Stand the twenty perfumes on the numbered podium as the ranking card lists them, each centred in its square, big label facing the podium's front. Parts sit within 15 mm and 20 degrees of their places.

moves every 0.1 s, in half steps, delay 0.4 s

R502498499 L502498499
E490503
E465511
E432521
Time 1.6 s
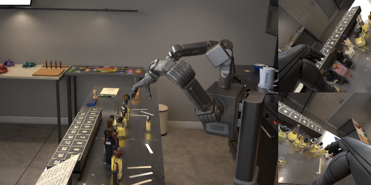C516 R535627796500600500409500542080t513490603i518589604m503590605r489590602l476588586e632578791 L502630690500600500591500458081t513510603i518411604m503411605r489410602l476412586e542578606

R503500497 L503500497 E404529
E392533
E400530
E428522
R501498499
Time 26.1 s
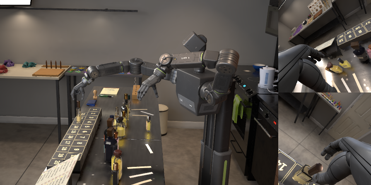C516 R399667798500600492400500503048t513509605i520572607m505569606r492532564l483531553e495616823 L509621664500600500593500536081t513510603i518411604m503411605r489410602l476412586e597569635

Rr500508499
R515494493t500505501i499492501m500494500r500496499l502490504
R537486483t500511501i499487501m500489500r500489500l500489505
R564486471504498502500t500513501i500487500m500488500r500489500l500493503
R591490461508496501500t500513500i500491500m500488500r500490500l500497500
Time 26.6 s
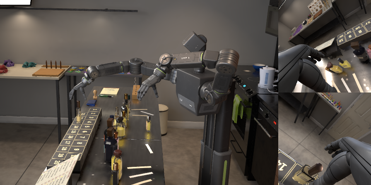C516 R399667798500600492400500503080t513490603i518589604m503589605r490585603l475586587e495616823 L509621664500600500593500536081t513510603i518411604m503411605r489410602l476412586e597569635

R609504454510494499500t500515500i500494500m500496500r500494500l500499500
R614518449510492499500t500501500i500498500m500499500r500499500
R614530449510492497500t500506500i500497500m500498500r500498500
R612536449510492497500t500498500i501500500m500497500e524502528
R612536449510494497500i500501500
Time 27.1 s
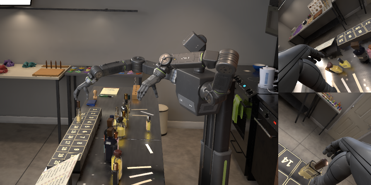C516 R408665794499600494400499502058t513503605i518574605m503576605r490576602l477574592e499613830 L509621664500600500593500536081t513510603i518411604m503411605r489410602l476412586e597569635

R614536449510494499500i500501500
R614536449510494499500
R614538449510492497500
R612538449510492497500
R612538449510494497500
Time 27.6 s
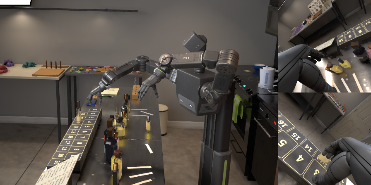C516 R431671783499600502400499497049t513509605i518571605m504572605r490572602l477574592e506614839 L509621664500600500593500536081t513510603i518411604m503411605r489410602l476412586e597569635

R605534454508494497500e480500477
R587528461
R562520473
R535510485
hold
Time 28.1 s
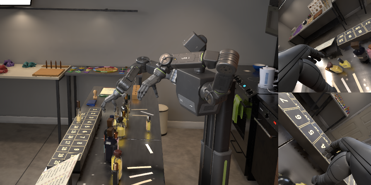C516 R455679773499600510400500492050t513508605i518571605m504572605r490571602l477574592e506616839 L509621664500600500593500536081t513510603i518411604m503411605r489410602l476412586e597569635

R506500500500500500500
hold
hold
hold
hold
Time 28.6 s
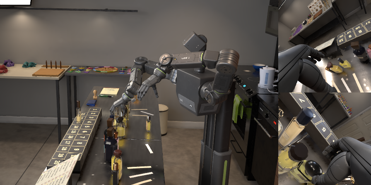C516 R467683767500599512400501491050t513508605i518571605m504572605r490571602l477574592e504616836 L509621664500600500593500536081t513510603i518411604m503411605r489410602l476412586e597569635

R502500500
R500502502
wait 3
R502524500
R502548500
R502568502
